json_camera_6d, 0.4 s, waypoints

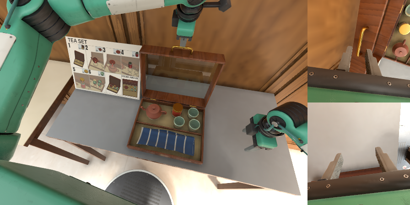R 377 150 570, 2 53 85, -22 83 -51, 70. L 111 -233 519, 10 17 98, -20 97 -15, 28. Base. Camera 1507, -2 -52 -85
{"right": {"position": [0.377, 0.150, 0.570], "rotation": [0.975, 0.176, -0.134, -0.220, 0.831, -0.510], "gripper": 0.070}, "left": {"position": [0.111, -0.233, 0.519], "rotation": [0.976, 0.177, -0.128, -0.195, 0.970, -0.147], "gripper": 0.028}, "base": [0.000, 0.000, 0.000]}

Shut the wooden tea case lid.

{"right": {"position": [0.377, 0.150, 0.570], "rotation": [0.975, 0.176, -0.134, -0.220, 0.831, -0.510], "gripper": 0.070}, "left": {"position": [0.114, -0.223, 0.564], "rotation": [0.976, 0.174, -0.132, -0.192, 0.971, -0.145], "gripper": 0.028}, "base": [0.000, 0.000, 0.000]}
